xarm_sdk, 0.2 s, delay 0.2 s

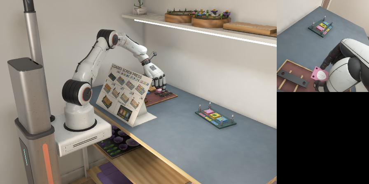R 739 126 88, 21 -2 -98, -7 -100 1, 21, tips 21 36 177, 21 95 178, 10 62 90, -14 59 80, -31 59 73. Base. Camera -477 -1168 799, 57 72 -38, 78 -62 -1
arm.set_servo_cartesian([738.9, 125.7, 88.5, 179.5, -12.2, -3.9])
arm.set_gripper_position(130)
arm.move_thumb(21.0, 36.2, 176.7)
arm.move_index(21.5, 94.6, 178.3)
arm.move_middle(9.6, 62.2, 90.2)
arm.move_ring(-14.4, 58.7, 80.4)
arm.move_little(-31.0, 59.1, 73.1)
base.move(0.0, 0.0, 0.0)

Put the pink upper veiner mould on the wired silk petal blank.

arm.set_servo_cartesian([758.1, 29.9, 93.7, 179.0, -12.4, -6.0])
arm.set_gripper_position(41)
arm.move_thumb(22.3, 45.6, 175.2)
arm.move_index(22.5, 85.9, 176.5)
arm.move_middle(9.6, 63.0, 88.9)
arm.move_ring(-14.5, 61.6, 79.0)
arm.move_little(-30.4, 58.9, 73.1)
